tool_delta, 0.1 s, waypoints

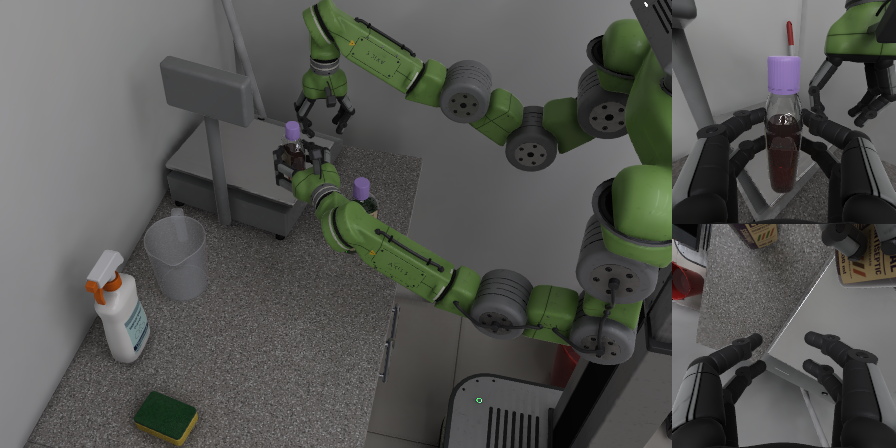R -5 978 1206, 0 100 -1, -98 0 -21, 46, tips 18 -31 146, 18 31 146, -18 30 146, -18 -30 146. L -64 959 1085, -41 12 90, 91 0 42, 31, tips 19 22 145, 18 -25 146, -18 -24 146, -18 23 145. Camera 1178, 2 73 68, 100 -2 0

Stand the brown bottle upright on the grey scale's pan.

R408465500500499503499t500500500i500500500m500500500r500500500 L508523601487500502485t500467483i500549469m501549468r501456475
